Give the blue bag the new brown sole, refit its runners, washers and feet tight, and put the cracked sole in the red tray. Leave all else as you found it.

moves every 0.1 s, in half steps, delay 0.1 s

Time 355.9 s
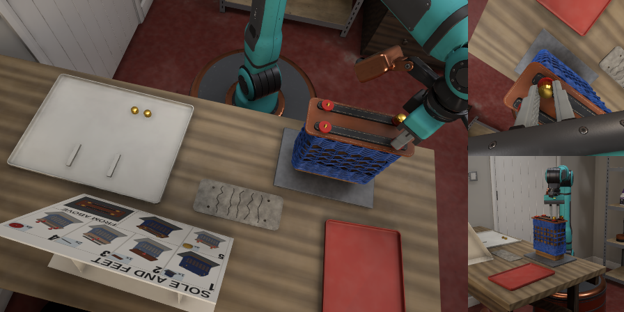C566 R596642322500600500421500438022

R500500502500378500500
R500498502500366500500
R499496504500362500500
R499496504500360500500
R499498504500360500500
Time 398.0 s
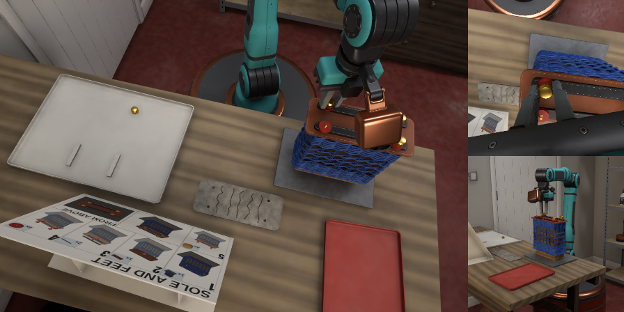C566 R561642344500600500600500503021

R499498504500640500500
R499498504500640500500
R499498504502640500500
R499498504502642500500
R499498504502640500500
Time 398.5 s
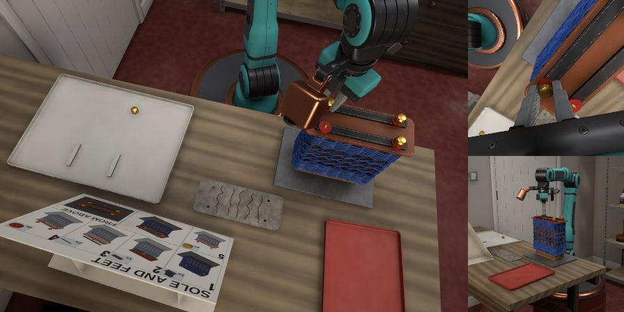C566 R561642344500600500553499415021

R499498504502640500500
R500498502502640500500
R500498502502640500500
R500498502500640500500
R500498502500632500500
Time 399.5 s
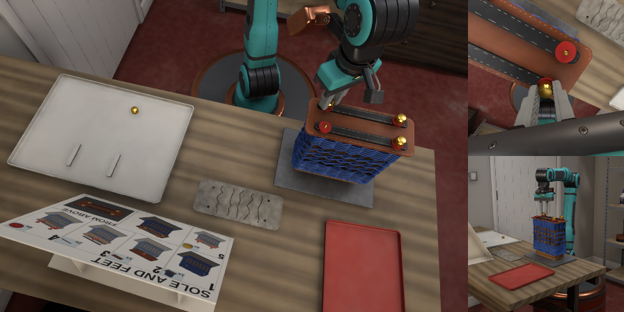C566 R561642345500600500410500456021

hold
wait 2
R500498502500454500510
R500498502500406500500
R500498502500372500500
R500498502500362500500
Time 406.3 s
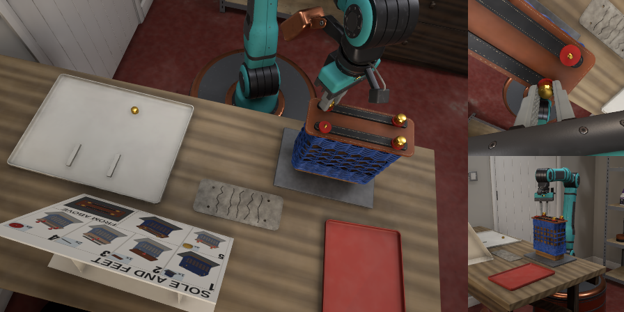C566 R561643345500600500414500450021

hold
hold
hold
R500498502500454500510
R500498502500408500500
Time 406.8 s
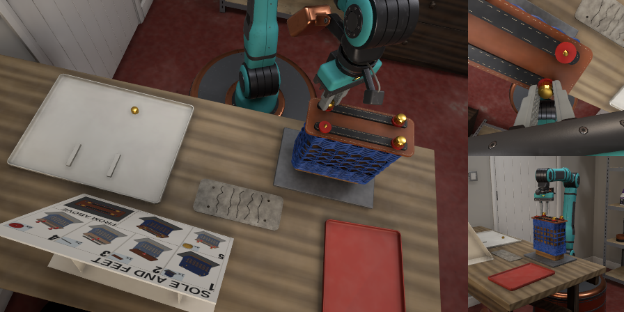C566 R561643345500600500411500455021

R500498502500372500500
R499498504500362500500
R499498504500360500500
R499498504500360500500
R500498502500360500500
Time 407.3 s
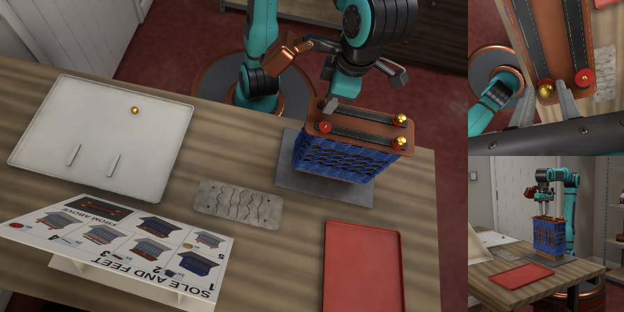C566 R561643345500600500483500401031

R500498502500360500500
R500498502498360500500
R501498502498360500500
R501498502498360500500
R500498502498360500500
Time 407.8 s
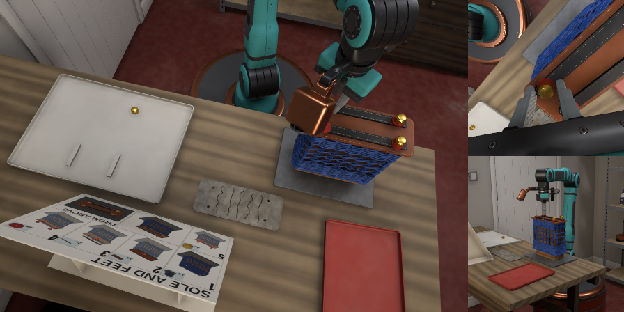C566 R561643345500600501570500429031

R500498502498360500500
R500498502500360500500
R500498502500360500500
R500498502500362500500
R500498502500362498500
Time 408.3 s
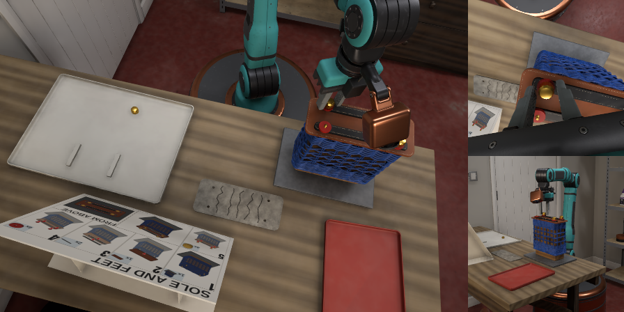C566 R561643345499600500597501525031

R500498502500360498500
R500498502500360498500
R500498502500360500500
R500498502500360500500
R500498502500360500500
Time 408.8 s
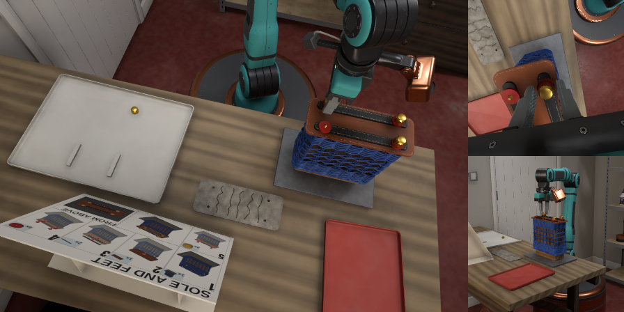C566 R561643345500600500517500599031

R500498502502360500500
R500498502502360500500
R501498502502360500500
R501498502500360500500
R500498502500360500500
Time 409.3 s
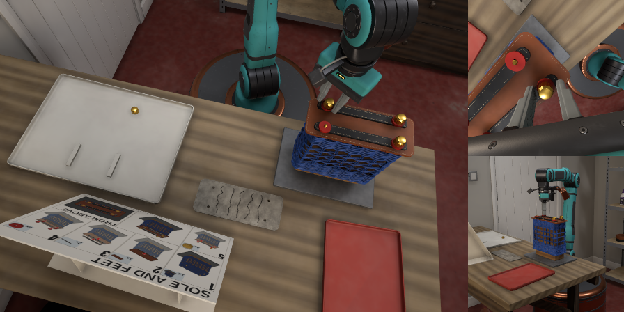C566 R561643345500600500430500571031

R500498502500368500500
R500498502500408500500
R500498502500452502500
hold
hold
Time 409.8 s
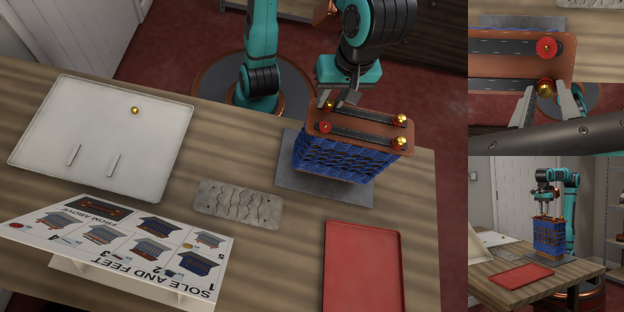C566 R561643345501600500400501498031

hold
hold
R501498502500546500469
R501498502500594500500
R500498502500628500500
R500498502500638500500
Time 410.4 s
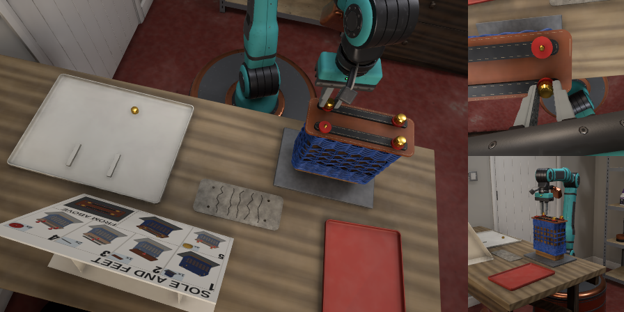C566 R561643345500600500402500518021

R498498501500640500500
R498498501500640500500
R498498501500640500500
R498498501500640500500
R498498501498640500500
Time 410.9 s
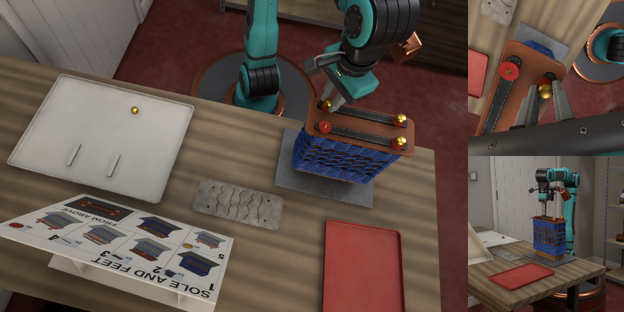C566 R561643345500600500466500594021

R498498501498640500500
R497498503500640500500
R497498503500640500500
R497498503500640502500
R497498503500640502500
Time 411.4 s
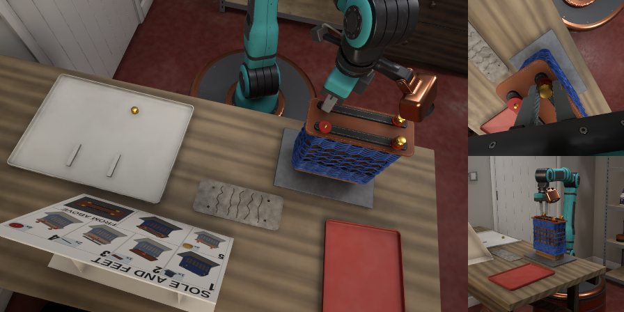C566 R561643344500600500564499577021

R497498503500642502500
R499498504500642502500
R499498504500640502500
R499498504500640502500
R499498504500640502500
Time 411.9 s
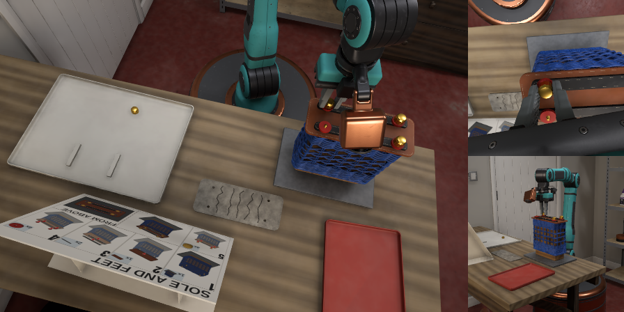C566 R561643344500600500600500493021

R499498504500640500500
R499498504500640500500
R499498504502640500500
R500498502502640500500
R500498502502640500500
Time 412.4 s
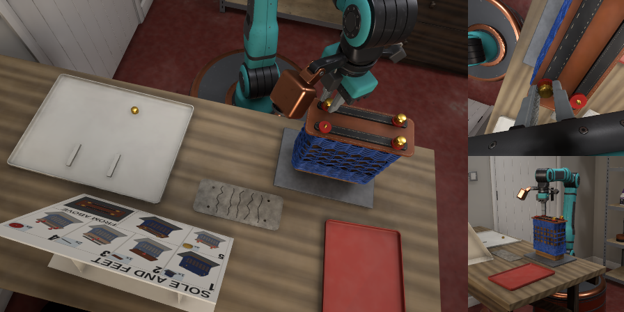C566 R561643345500600500534499406021

R500498502502640500500
R500498502500640500500
R500498502500640500500
R500498502500632500500
R500498502500594498500
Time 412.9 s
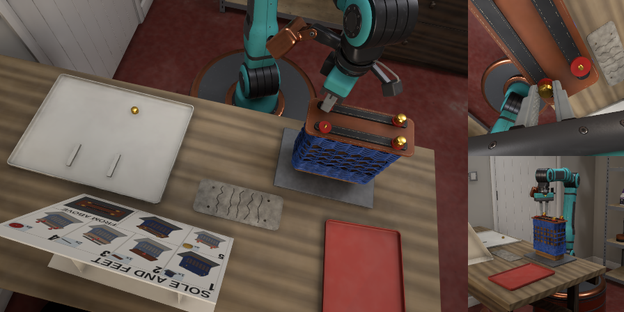C566 R561643345500600499444499417021

R500498502500550498500
hold
hold
R500498502500502500500
hold
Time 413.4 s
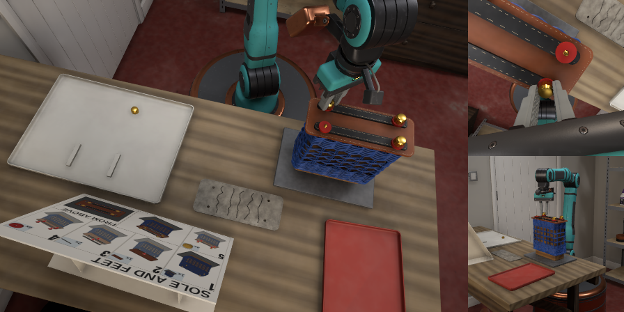C566 R561643345500600500411500455021

hold
R500498502500502500515
hold
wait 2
R497482503500498500500
R491454504500496500500
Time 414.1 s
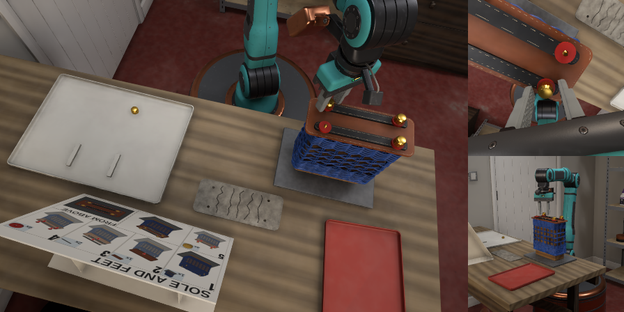C566 R561643345500600500410500456036

R467440510500492500500
R429448521500488500500
R393470531500482500500
R373488536500480502500
R367498539500480502500
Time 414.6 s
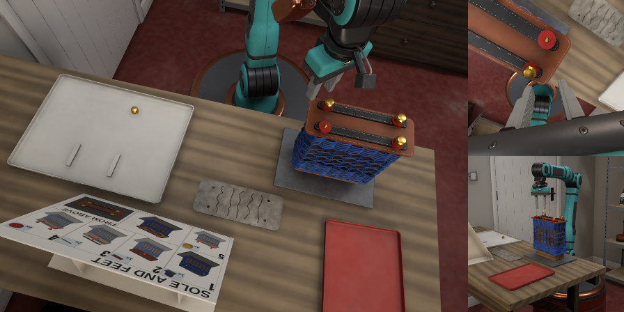C566 R551634347501600500413501450036

R366502540500480502500
R366506540500480502500
R365508538500480502500
R365512538499480504500
R365514538499480504500
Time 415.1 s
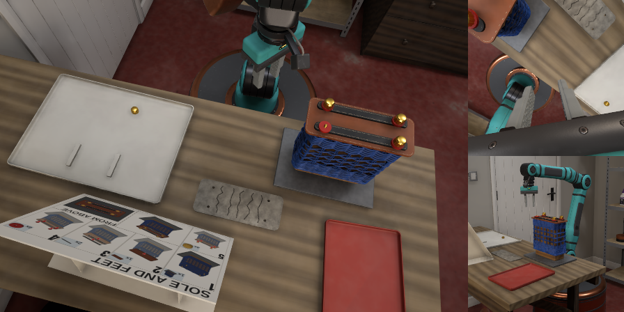C566 R523635355502600500422501437036

R365518538499478504500
R365522538501478504500
R367528539501480502500
R368532539501480502500
R368538539501480502500
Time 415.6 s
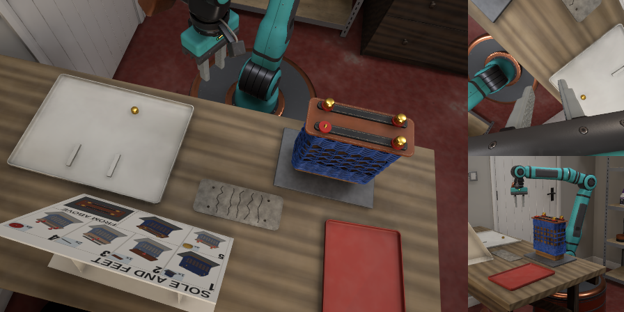C566 R494639362501600500433501425036

R369544537501480504500
R373552536501480504500
R378560535499480504500
R382570534500480502500
R388578534501478502500
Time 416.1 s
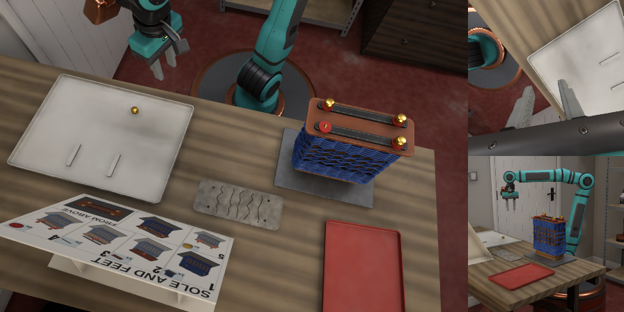C566 R467648369501600500445500416036

R395588531501478502500
R406598528501478502500
R419610525500480502500
R431618522500480502500
R446624517500480502500
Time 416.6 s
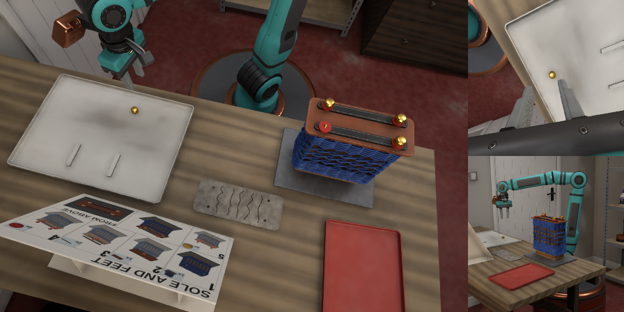C566 R445668374501600500459500409036

R462626513501480502500
R475618508501482502500
R488600505500484502500
R495570503
R499536504
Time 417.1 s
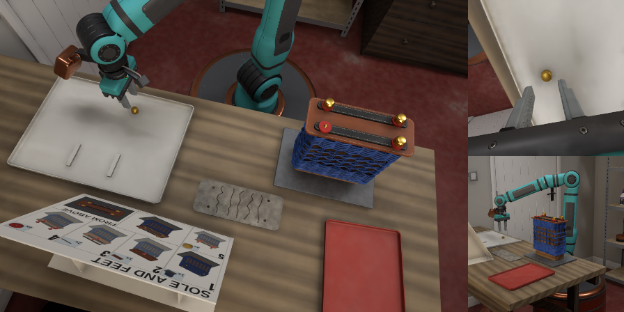C566 R437693376501600500473501404036

R500512502500498502500
R501502502
hold
hold
hold
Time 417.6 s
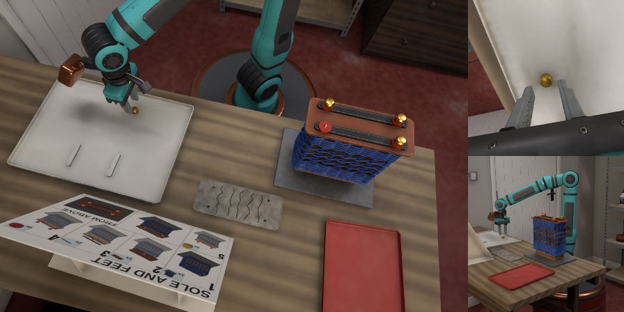C566 R436698377500600500475500403036

hold
hold
R504496501
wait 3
R502514500
R502530500
R502540500
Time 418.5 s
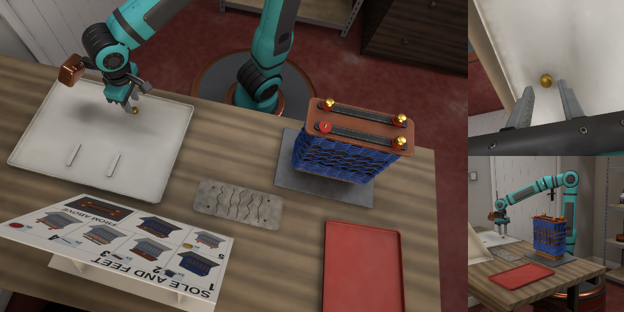C566 R437698377500600500475500403036

R502536500
R502522500
hold
R501500502
R501498502
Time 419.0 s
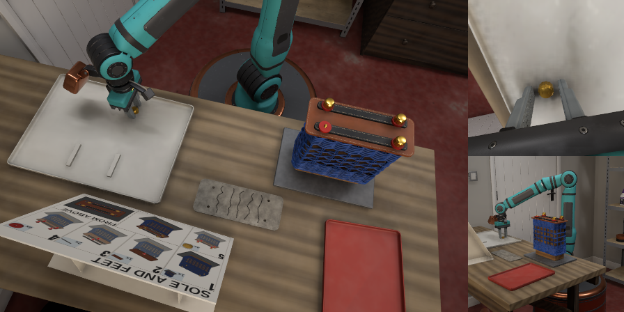C566 R437705376500600500475500403036

hold
hold
R502498500500500500464
hold
hold
hold
R501496502
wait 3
